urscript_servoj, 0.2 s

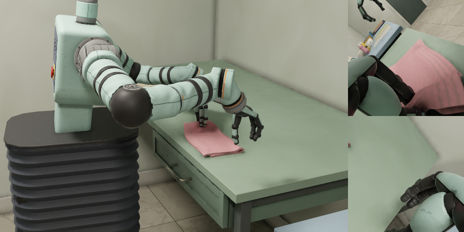R joints 3 86 2 123 90 -64 37, 431 -366 943, 0 1 -100, 96 30 1, 45, tips 13 11 105, 18 68 105, 4 68 105. L joints 41 38 -41 103 98 -68 -20, 436 32 840, 2 -23 -97, -7 97 -23, 6, tips 13 -18 104, 16 -37 104, 5 -37 105. Torso joints 234. Base. Camera -73 -1510 1445, 24 91 -33, 97 -25 0
servoj([0.0608, 1.4947, 0.0269, 2.1417, 1.5688, -1.1096, 0.6543]) # right
rq_move(113) # right
set_thumb([0.013, 0.011, 0.105]) # right
set_index([0.018, 0.068, 0.105]) # right
set_middle([0.004, 0.068, 0.105]) # right
servoj([0.7237, 0.6582, -0.7154, 1.7987, 1.7149, -1.1888, -0.3444]) # left
rq_move(236) # left
set_thumb([0.013, -0.018, 0.104]) # left
set_index([0.016, -0.037, 0.104]) # left
set_middle([0.005, -0.037, 0.105]) # left
set_torso([0.234])
set_base([0.000, 0.000, 0.0000])

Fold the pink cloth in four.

servoj([0.0605, 1.4926, 0.0252, 2.1404, 1.5674, -1.1088, 0.6525]) # right
set_thumb([0.013, 0.010, 0.104]) # right
set_middle([0.003, 0.068, 0.105]) # right
servoj([0.7766, 0.6343, -0.7335, 1.8017, 1.6905, -1.2423, -0.2448]) # left
rq_move(255) # left
set_thumb([0.014, -0.035, 0.100]) # left
set_index([0.016, -0.027, 0.099]) # left
set_middle([0.004, -0.033, 0.102]) # left
set_base([0.000, 0.000, 0.0001])
